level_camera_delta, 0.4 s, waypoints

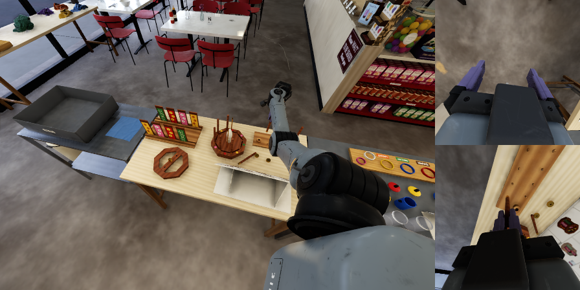R 331 721 703, 1 100 0, 36 0 -93, 12. L -175 731 -178, -17 98 7, 41 0 91, 94. Base. Head -66 55. Camera 901, 0 82 57, 100 0 0

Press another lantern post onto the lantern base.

R355489504500500500488 L500500500500500500500 B500500500
